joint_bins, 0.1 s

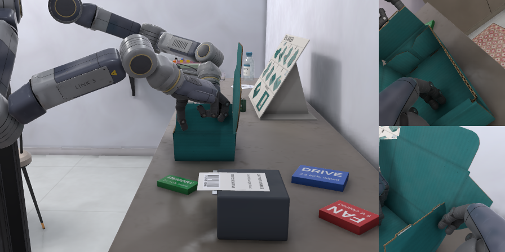R joints 64 45 -68 94 68 -61 -4, 540 -201 109, 8 39 -92, 92 32 22, 71, tips 15 4 124, 23 90 125, 6 89 125, -10 40 66, -22 39 60. L joints 21 69 -89 61 102 -58 -59, 535 10 18, 1 1 -100, -2 100 1, 67, tips 15 -6 125, 23 -87 125, 6 -87 125, -10 -40 66, -21 -39 59. Torso joints 623. Base. Camera 591 -1119 342, -8 96 -26, 100 8 -1

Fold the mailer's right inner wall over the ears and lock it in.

127 126 128 126 134 131 109 186 128 128 128 128 128 128 128 128 128 128 128 128 128 128 128 128 128 128 128 128 128 128 184 128 128 128 128 128 128 128 128 128 128 128 128 128 128 128 128 128 128 128
